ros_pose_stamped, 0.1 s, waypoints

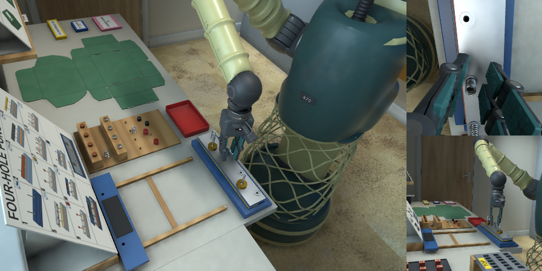R 583 -32 79, 0 0 -100, 82 -57 0, 24. Base. Camera 1132 301 756, -55 -45 -70, -70 71 11
pose: {position: {x: 0.5828, y: -0.0324, z: 0.0785}, orientation: {x: 0.887, y: 0.462, z: 0.001, w: 0.000}}
gripper: {position: 0.0241}
base: {forward: 0.0000, left: 0.0000, turn_left: 0.000}

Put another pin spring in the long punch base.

pose: {position: {x: 0.5829, y: -0.0327, z: 0.0843}, orientation: {x: 0.887, y: 0.461, z: 0.000, w: 0.000}}
gripper: {position: 0.0231}
base: {forward: 0.0003, left: 0.0001, turn_left: 0.000}
